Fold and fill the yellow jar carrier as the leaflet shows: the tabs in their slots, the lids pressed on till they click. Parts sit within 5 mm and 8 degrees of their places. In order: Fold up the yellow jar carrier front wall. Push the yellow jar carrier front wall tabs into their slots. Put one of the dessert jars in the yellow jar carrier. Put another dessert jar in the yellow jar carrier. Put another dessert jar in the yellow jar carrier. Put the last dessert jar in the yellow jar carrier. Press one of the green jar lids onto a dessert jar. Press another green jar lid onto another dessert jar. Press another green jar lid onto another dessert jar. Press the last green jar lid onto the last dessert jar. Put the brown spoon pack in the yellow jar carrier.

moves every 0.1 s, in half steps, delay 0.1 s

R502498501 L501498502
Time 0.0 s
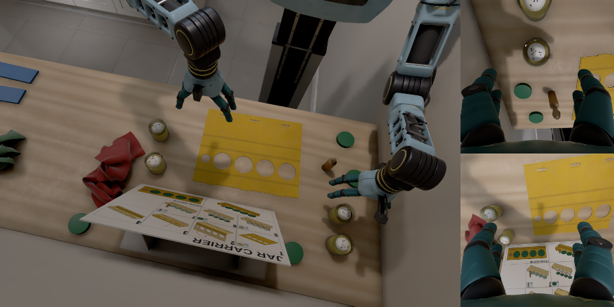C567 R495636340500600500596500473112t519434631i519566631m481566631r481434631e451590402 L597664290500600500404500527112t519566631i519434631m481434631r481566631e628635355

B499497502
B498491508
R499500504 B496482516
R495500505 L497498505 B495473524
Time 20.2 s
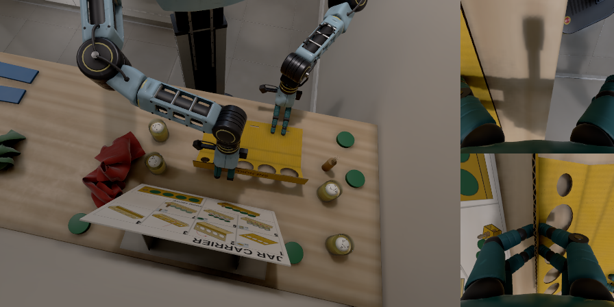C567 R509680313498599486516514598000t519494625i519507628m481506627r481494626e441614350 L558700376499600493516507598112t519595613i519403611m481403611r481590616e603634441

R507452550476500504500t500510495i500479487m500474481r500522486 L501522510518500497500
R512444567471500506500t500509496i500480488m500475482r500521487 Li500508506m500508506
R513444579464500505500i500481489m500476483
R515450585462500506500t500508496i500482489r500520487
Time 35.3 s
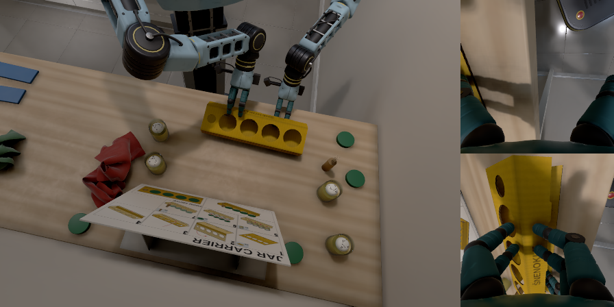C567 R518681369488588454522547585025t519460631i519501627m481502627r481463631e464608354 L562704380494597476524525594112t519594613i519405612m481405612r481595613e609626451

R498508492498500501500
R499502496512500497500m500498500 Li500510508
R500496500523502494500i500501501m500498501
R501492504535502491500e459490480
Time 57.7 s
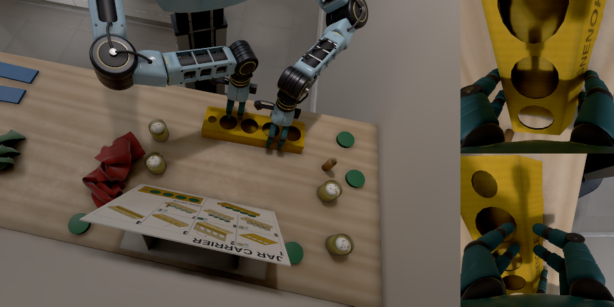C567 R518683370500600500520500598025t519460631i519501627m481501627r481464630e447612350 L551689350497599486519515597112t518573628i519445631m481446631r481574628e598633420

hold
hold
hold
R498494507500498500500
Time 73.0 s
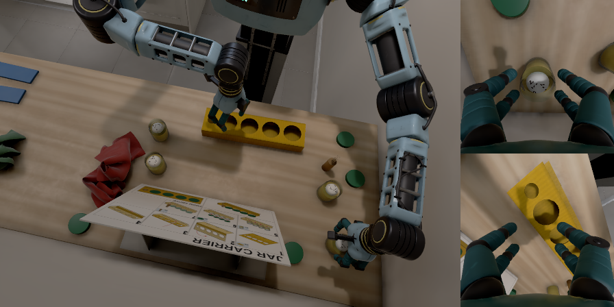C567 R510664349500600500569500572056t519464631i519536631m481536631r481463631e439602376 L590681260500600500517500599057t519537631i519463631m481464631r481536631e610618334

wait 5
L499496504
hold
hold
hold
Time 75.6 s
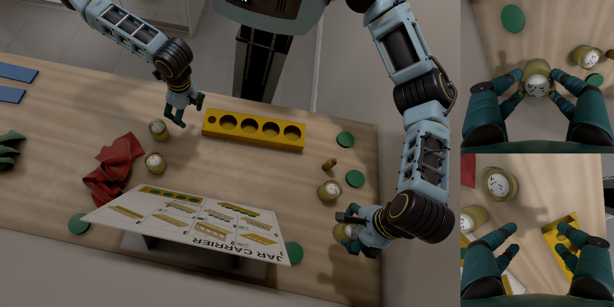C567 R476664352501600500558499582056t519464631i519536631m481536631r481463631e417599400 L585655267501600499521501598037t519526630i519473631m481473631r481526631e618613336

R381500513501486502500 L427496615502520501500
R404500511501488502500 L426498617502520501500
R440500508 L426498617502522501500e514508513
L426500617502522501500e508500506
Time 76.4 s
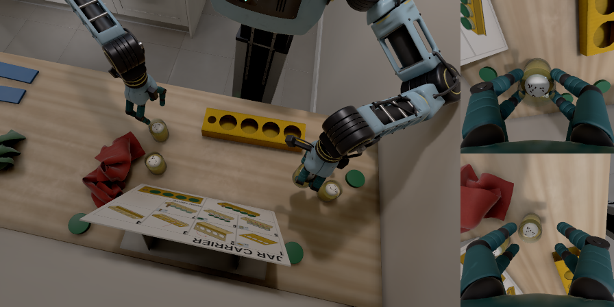C567 R451664354500600500549500587056t519464631i519536631m481536631r481463631e410596418 L561654305501600499543501590037t519526630i519473631m481473631r481526631e626616341

L468498552
hold
hold
hold
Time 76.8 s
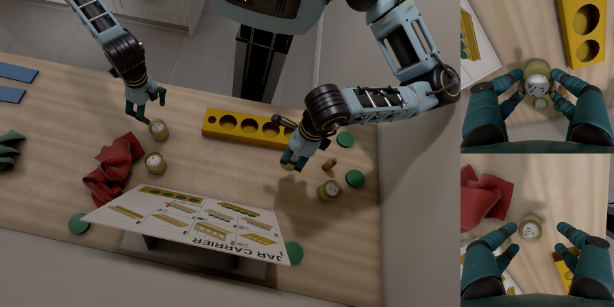C567 R451664354500600500549500587056t519464631i519536631m481536631r481463631e410597418 L554654315500600499548500587037t519526630i519473631m481473631r481526631e624616341

hold
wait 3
L501500502
hold
hold
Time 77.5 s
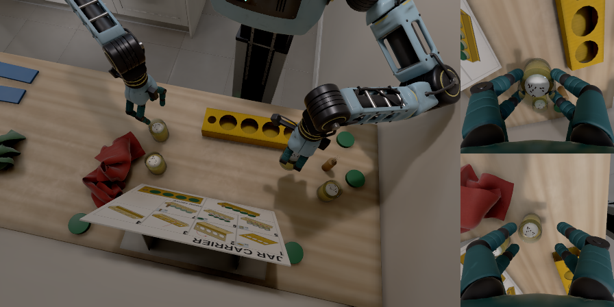C567 R452664354500600500549500587056t519464631i519536631m481536631r481463631e410597418 L554654315500600500549500587037t519526630i519473631m481473631r481526631e624616341

hold
B500499501
Lt499482494i501530488m501531487r501471488 B497494509
B492484525
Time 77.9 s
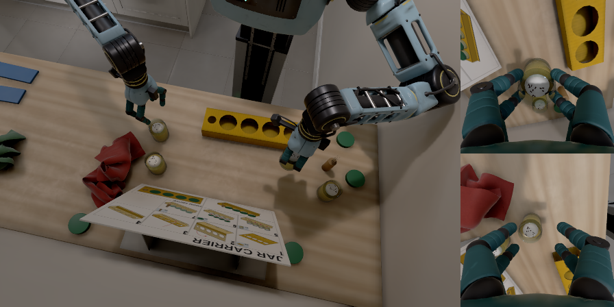C567 R452664354500600500549500587056t519464631i519536631m481536631r481463631e410597417 L554654315500600500548500588037t519526630i519473631m481473631r481526631e624616341

L499496504 B488473542
B484465555
B482460563
Li501530488m501531487r501471488 B481457566
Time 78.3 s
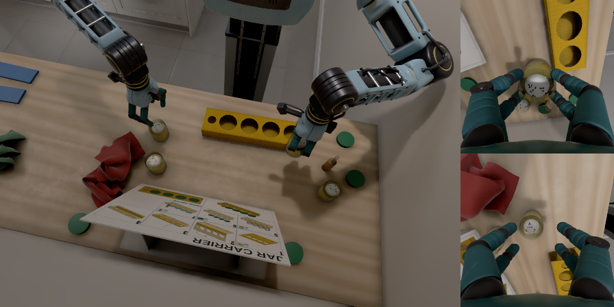C567 R453664352500600500537500593056t519464631i519536631m481536631r481463631e404596411 L560654327500600500536500593037t519526630i519473631m481473631r481526630e625616359

Li501530488m501531487r501471488 B482459563
Li501530488m501531487r501471488 B485465555
Li501530488m501531487r501471488 B488474542
Li501530488m501531487r501471488 B493484525
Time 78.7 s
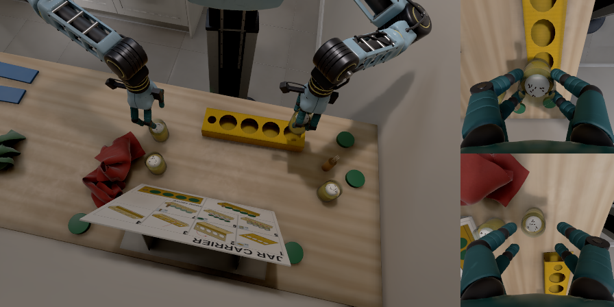C567 R453664350500600500520500598056t519464631i519536631m481536631r481463631e396597398 L563654345500600500519500598037t519526630i519473631m481473631r481526630e623616388

Li501530488m501531487r501471488
Li501530488m501531487r501471488
Li501530488m501531487r501471488
Li501530488m501531487r501471488
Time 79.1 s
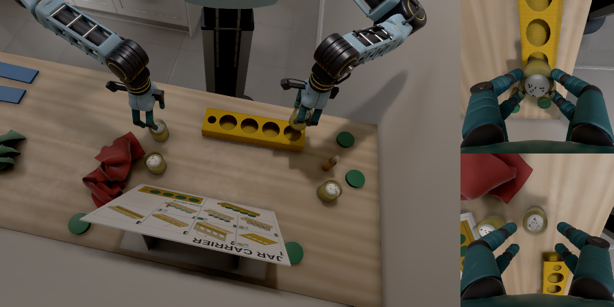C567 R454664349500600500517500599056t519464631i519536631m481536631r481463631e394597395 L564654347500600500516500599037t519526630i519473631m481473631r481526630e621616395

Li501530488m501531487r501471488
Lt499482495i501530488m501531487r502471488
Li502530488m502531487r502471488
Li502530488m502531487r502471488
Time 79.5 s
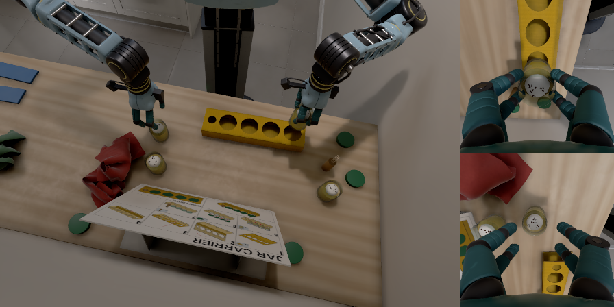C567 R454664350500600500517500599056t519464631i519536631m481536631r481463631e394597395 L564654347500600500516500599037t519526630i519473631m481473631r481526630e621616395

Li502530488m502531487r502471488
Li502530488m502531487r502471488
Li502530488m502531487r502471488
Li502530488m502531487r502471488
Li502530488m502531487r502471488
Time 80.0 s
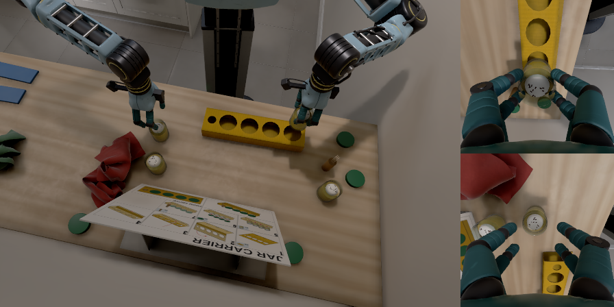C567 R454664349500600500517500599056t519464631i519536631m481536631r481463631e394597395 L564654347500600500516500599037t519526630i519473631m481473631r481526630e621616395

R500506500 L501504502i502530488m502531487r502471488
R499526498 L501522502i502530488m502531487r502471488
R501550496 L501542502i502530488m502531487r502471488
R501572496 L501562502500502500500i502530488m502531487r502471488
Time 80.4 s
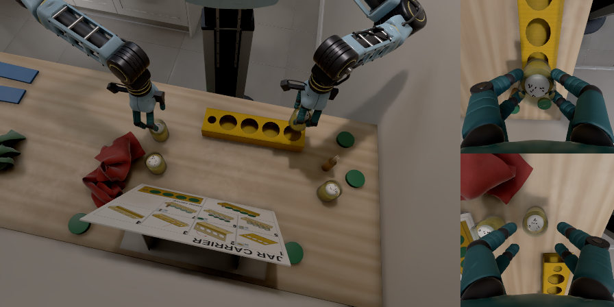C567 R454667349500600500517500599056t519464631i519536631m481536631r481463631e394597395 L564656347500600500516500599037t519526630i519473631m481473631r481526630e621616395

R501578496 L502570501i502530488m502531487r502471488
R500572500 L503562503i502530488m502531487r502471488
R499554502 L501548504i502530488m502531487r502471488
L501536504i502530488m502531487r502471488
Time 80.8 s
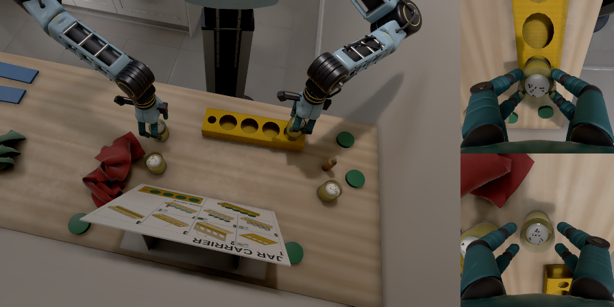C567 R454679348500600501517499599056t519464631i519536631m481536631r481463631e396601393 L564668347500600500517500599037t519526630i519473631m481473631r481526630e621619397

R501512502 L499536504i502530488m502531487r502471488
L501544502i502530488m502531487r502471488
R501500502 L501552502i502530488m502531487r502471488
L501550502i502530488m502531487r502471488
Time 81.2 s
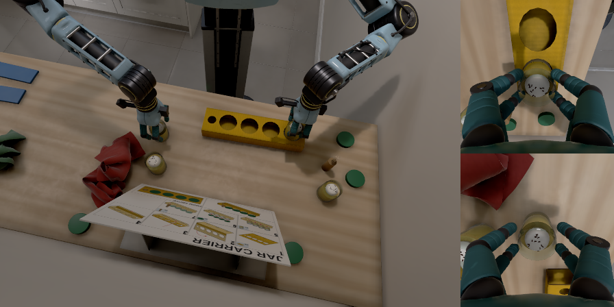C567 R454682348500600500517500599056t519464631i519536631m481536631r481463631e397603392 L564675347500600500517500599037t519526630i519473631m481473631r481526630e621621398

L499540502i502530488m502531487r502471488
L499524504i502530488m502531487r502471488
Li502530488m502531487r502471488
Li502530488m502530487r502471488
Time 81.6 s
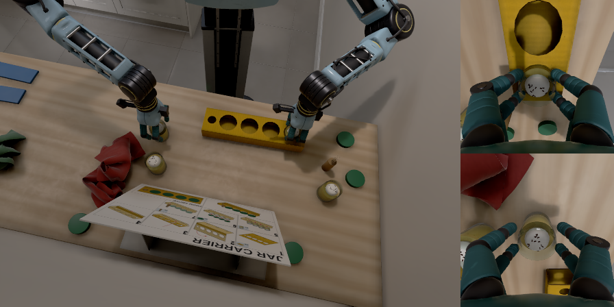C567 R454682348500600500517500599056t519464631i519536631m481536631r481463631e396603393 L564681347500600500517500599037t519527630i519473630m481473631r481526630e620624399

Li502530488m502530487r502470488
Li502530488m502530487r502471488
Rt500504500i500496500m500496500r500504500 L502502501t499484496i502526491m502526490r502474491
Rt500512500i500488500m500488500r500512500 Lt500493498i501511497m501511497r501489497
Rt500512500i500488500m500488500r500512500 Lt500501500i500499500m500499500r500501500
Rt500511500i500488500m500488500r500512500 Lt500503500i500497500m500497500r500503500
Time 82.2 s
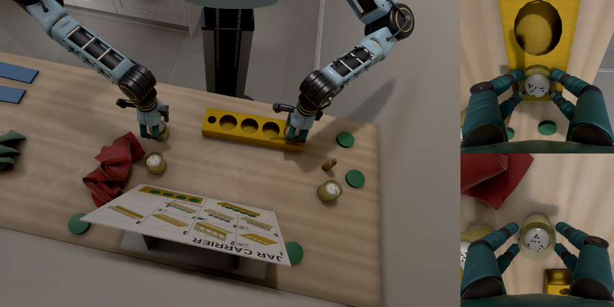C567 R454682348500600500517500599048t519468631i519532631m481532631r481467631e397603392 L564681347500600500517500599038t519527630i519472631m481473631r481527631e620624399

Rt500505499i500492498m500492498r500507499 Lt500504500i500496500m500496500r500504500
Rt500513496i500479493m500480494r500518495 Lt500508500i500492500m500492500r500508500
Rt500520492i500468486m500468487r500530488 Lt499508500i500492500r500508500
Rt500521492i500468487r500530488 Lt499505500i500495500
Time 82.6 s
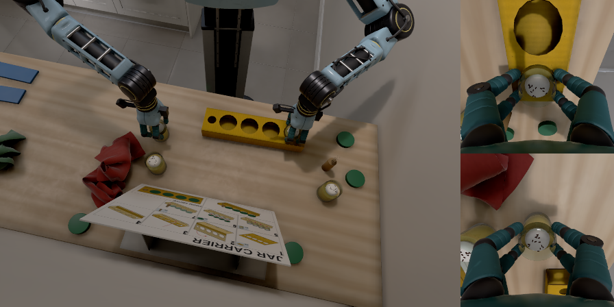C567 R454682348500600500517500599038t519473631i519527631m481528631r481472631e396603392 L564682347500600500517500599048t519532630i519468631m481468631r481531630e620624399

L499496502t500501501i500499501r500505501
R501480502t499519493 L499482502t500500501r500502501
R501458502 L500460500r500500501
R501426502 L506436492
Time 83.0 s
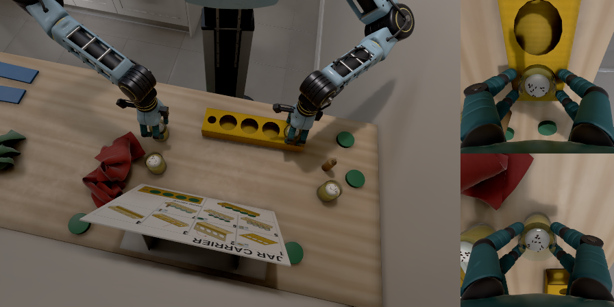C567 R454682348500600500517500599037t519474630i519527631m481527631r481473631e396603393 L564681347500600500517500599057t519537631i519463631m481463631r481538631e620624399

R502400501 L512418482r500499500
R513386503 L519422464500512500500
R528386505e507464486 L529438445500528500500
R561410511e525472462 L539462423500540500500
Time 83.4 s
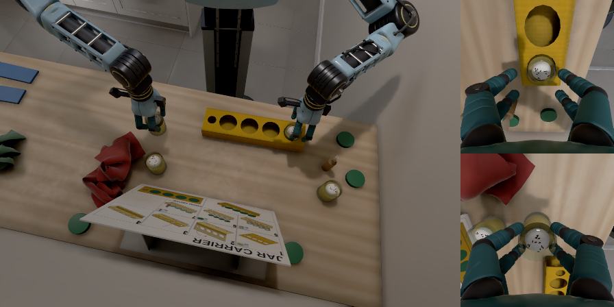C567 R455667348500600499517501599037t519474630i519527631m481527631r481473631e395598394 L566669344500600500519500598057t519537631i519464631m481463631r481537631e621620397

R591436515e544478441 L548480408500544500500
R614464517 L554492399500546500500
R627482520 L557498396499546498500
R632494522 L556500394498546499500
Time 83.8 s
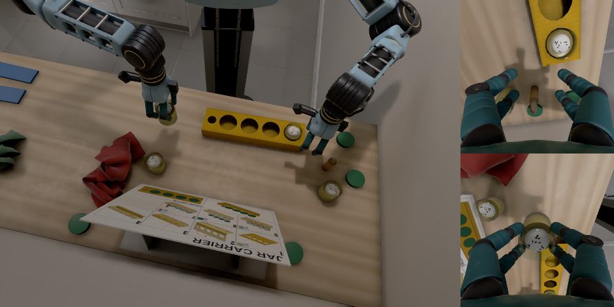C567 R467655350500600500517500599037t519474630i519527631m481527631r481473631e400594386 L573664329499600501542500591057t519537631i519464631m481463631r481537631e618617391

R634498522 L554498394498546499500
R635498524 L552498399498546499500
R634500522 L549500406498542499500
R622516521 L540508425496534499500
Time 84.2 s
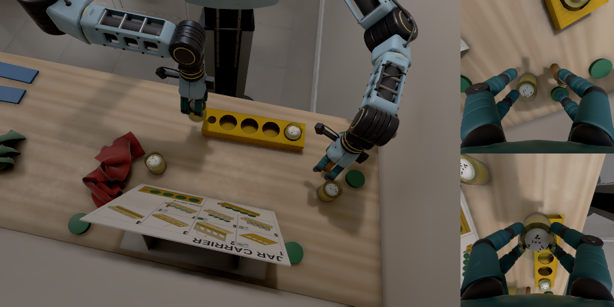C567 R490654353499600500517500599037t519474630i519527631m481527631r481473631e417595373 L582664311499600502564499576057t519537631i519464631m481463631r481537631e610614382

R604536518 L528518449496524499500
R572554514 L516518473
R542564511 L506512490497506497500
R519550507 L499504498
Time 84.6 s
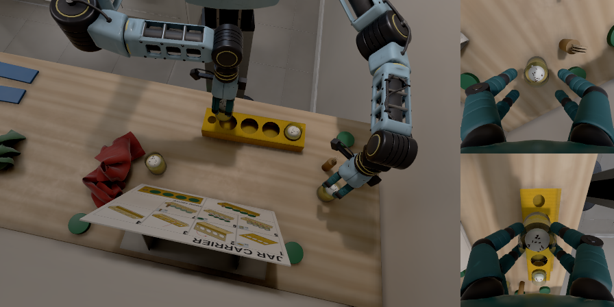C567 R509659355499600500517500599037t519474630i519527631m481527631r481473631e433599366 L588667300499600501576500565057t519537631i519464631m481463631r481537631e602611376

hold
hold
R498502501
hold
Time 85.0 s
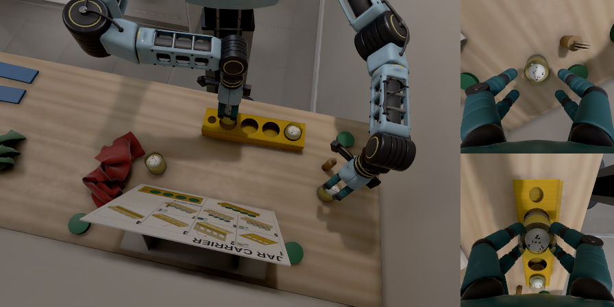C567 R511666356500600500517500599037t519474630i519527631m481527631r481473631e436602366 L588667300500600500577500564057t519537631i519464631m481463631r481537631e601611375

hold
hold
hold
R497498503
L497496503
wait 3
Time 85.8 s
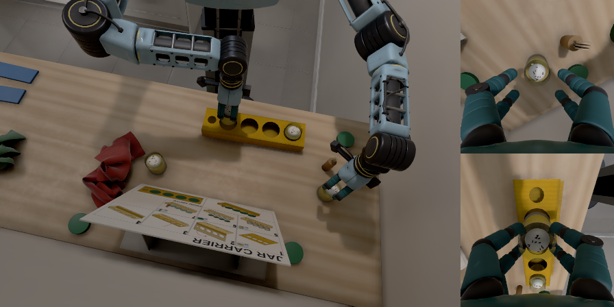C567 R511666356500600500517500599037t519474630i519527631m481527631r481473631e436602366 L588667299500600500577500564057t519537631i519464631m481463631r481537631e601611375

R498510501e502500499 L501516502
R496522499e500502500 L502534499
R496530499 L503556497
R498534501t499519494i501469487m501469487r501529488 L502566499
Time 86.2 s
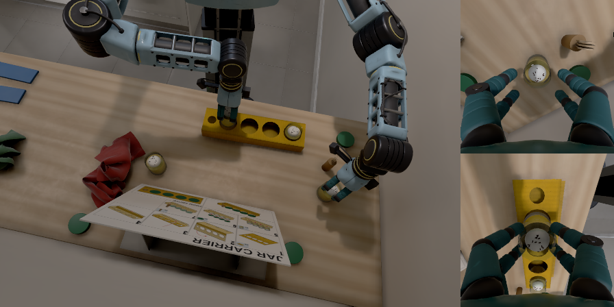C567 R511668356500600500517500599037t519474630i519527631m481527631r481473631e436602366 L588671299500600500577500564057t519537631i519464631m481463631r481537631e601612375

R499542502 L500562500
R499550502 L499548502
R499552504 L499528504
R499548504 L497514505
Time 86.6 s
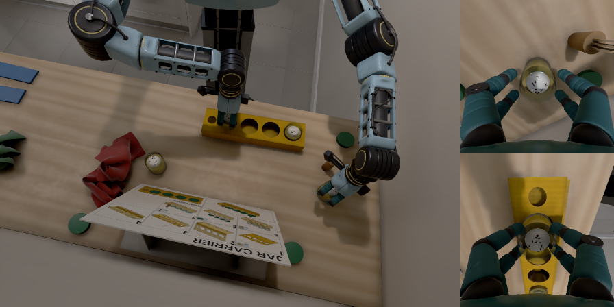C567 R511676355500600500517500599037t519474630i519527631m481527631r481474630e436605366 L589681298500600501577500564057t519537631i519464631m481463631r481537631e597615374

R499530502
hold
hold
hold
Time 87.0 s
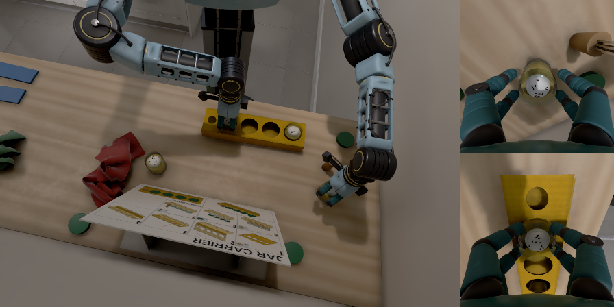C567 R511681356500600500517500599037t519474630i519527631m481527631r481474630e437608367 L589682299500600500577500564057t519537631i519464631m481463631r481537631e596616374

R499500502t500514496i501476491m501476491r501522492 Lt500494500i500506500m500506501r500494500
Rt500505499i500492498m500492498r500508498 Lt500488500i500512500m500512501r500488500
Rt500499500i500501500m500501500r500499500 Lt500488500i500512500m500512501r500488500
Rt500497500i500503500m500503500r500497500 Lm500508500
Rt500496500i500505500m500505500r500496500 Lt500496498i500508498m500507498r500494498
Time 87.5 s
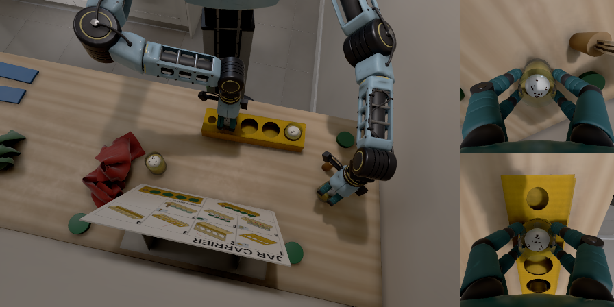C567 R511681355500600500517500599039t519472630i519528631m481528631r481472631e437608367 L588682299500600500577500564041t519528632i519471632m481471632r481529632e596616374

Rt499492500i500509500m500509500r500492500 Lt500490496i500517494m500516494r500485495
Rt499492500i500510500m500510500r500492500 Lt500486495i500523492m500522492r500479493
Rt500496500m500509500r500495500 L499496504
Rt500499501i500506500m500507500 Li500521493
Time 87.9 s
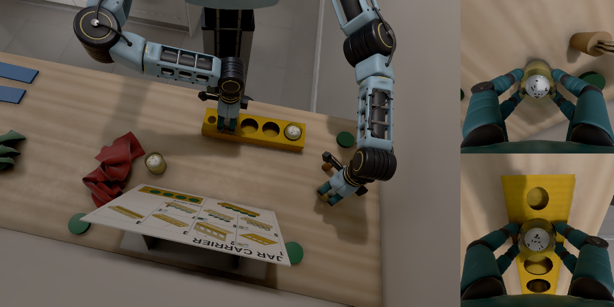C567 R511681355500600500517500599054t518464630i519535631m481535631r481465631e437608367 L589682298500600500577500564038t519527630i519473631m481473631r481527631e596616374

Ri500503500 Lm500520494
R499496502i500500501m500501500 L499492502
R499480502i500498500m500497500 L499476502
R496458501i500497500m500496500 L499454502
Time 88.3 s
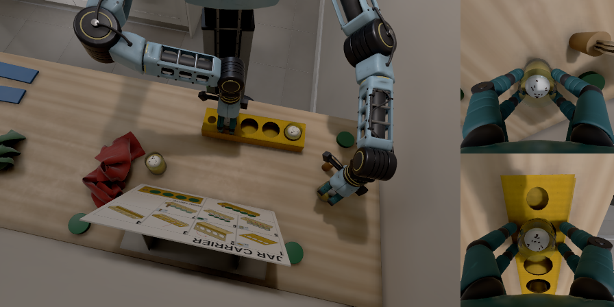C567 R511681356500600500517500599060t518463631i519539631m481541631r481463631e437608367 L589682299500600500577500564038t519527630i519473631m481473631r481527631e596616374

R489432497 L497422505e520470499
R476416488 L498398507
R453422473 L490384515t499486496i500522492m500521493r500478493
R428440457 L479388529500496500500t499484495i500526490m500524491r500475491
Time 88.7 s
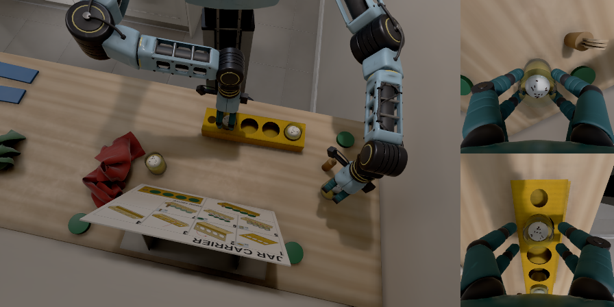C567 R510672355500600500517500599057t518463631i519537631m481537631r481463631e435604366 L589672298500600500577500564038t519527630i519473631m481474631r481527631e600612375

R406466444 L460410550500484500500t500482494i500529489m500527489r500472489
R396484435 L441438572500470500500t500481494i500530488m500529488r500470488
R391494432 L427466590502460501500
R388498431 L420484602502458501500
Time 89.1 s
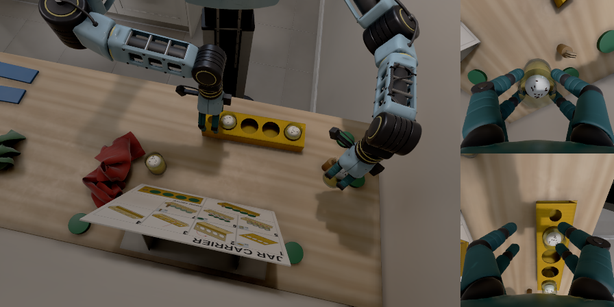C567 R496664346500600500517500599057t518463631i519537631m481537631r481463631e423599370 L583656305500600499572500570037t519527630i519473631m481474631r481527631e607610378

R388498431 L416494605502458501500e524524529
R388500431 L415498608502458501500e519520524
R389500433 L413498608502458501500
R391500432 L413498608502460501500e507512512
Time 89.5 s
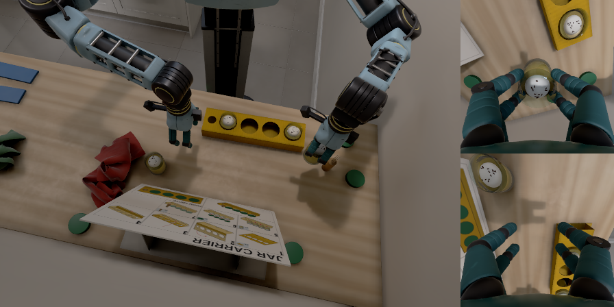C567 R477664334501600500517500599057t518463631i519537631m481537631r481463631e413598375 L570654322501600499553501585037t519527630i519473631m481474631r481527631e613614384

R398500436 L415500606502460501500e503504505
R411500445 L416506603502460501500e500500500
R433510460 L426522594503462503500e498502499
R455520473 L440542578502468501500e492514500
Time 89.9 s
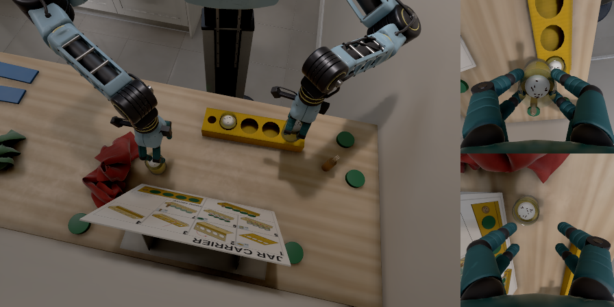C567 R460664323501600501517499599057t518463631i519537631m481537631r481463631e409598379 L555654339501600499531501595037t519527630i519473631m481474631r481527631e614615386

R476518488 L461558554502478501500e493522504
R491510496 L476562533
L488544518
R501500502 L496522509
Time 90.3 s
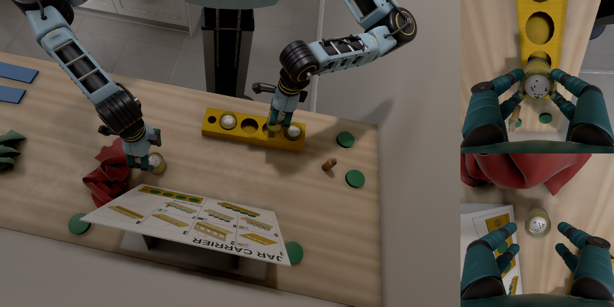C567 R454667319500600500517500599057t518463631i519537631m481537631r481463631e408599379 L547663349501600499517500599037t519527630i519473631m481474631r481527631e613618386

L499506504
hold
hold
hold
